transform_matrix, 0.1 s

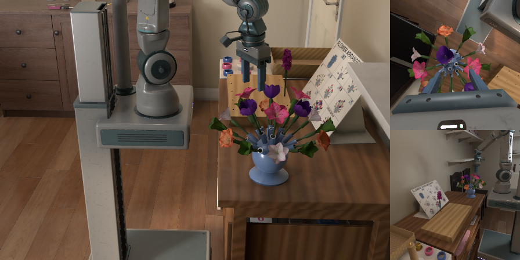R 363 -166 324, 6 4 -100, -51 86 0, 68. Base. Camera 242 -1600 889, -3 89 -45, 100 4 0
matrix: -0.859 -0.508 0.062 0.363 -0.507 0.861 0.039 -0.166 -0.073 0.002 -0.997 0.324; gripper: 0.068
base: 0.000 0.000 0.000

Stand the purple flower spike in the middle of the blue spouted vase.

matrix: -0.830 -0.555 0.055 0.385 -0.553 0.832 0.051 -0.115 -0.074 0.012 -0.997 0.332; gripper: 0.056
